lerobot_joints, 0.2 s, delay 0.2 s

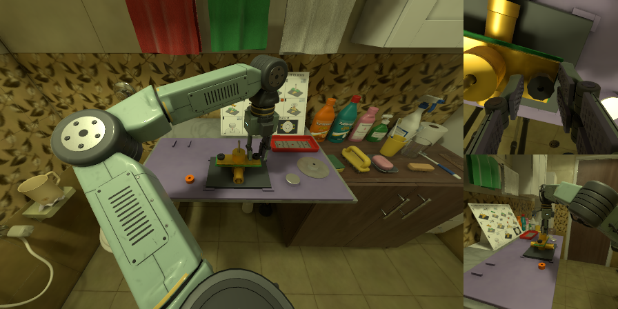R joints -55 114 71 108 61 99 -80, 643 -48 105, 0 0 -100, 33 -94 0, 35. Torso joints 606. Base. Camera 241 6 440, 76 6 -65, 7 -100 0
{"j1.pos": -54.6, "j2.pos": 114.3, "j3.pos": 70.7, "j4.pos": 108.3, "j5.pos": 60.8, "j6.pos": 98.8, "j7.pos": -79.8, "grip.pos": 29, "t1.pos": 605.8, "forward.pos": 0.0, "left.pos": 0.0, "turn_left.pos": 0.0}

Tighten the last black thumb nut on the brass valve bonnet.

{"j1.pos": -54.7, "j2.pos": 114.9, "j3.pos": 71.1, "j4.pos": 108.1, "j5.pos": 60.1, "j6.pos": 98.4, "j7.pos": -131.8, "grip.pos": 29, "t1.pos": 605.0, "forward.pos": 0.0, "left.pos": 0.1, "turn_left.pos": 0.0}
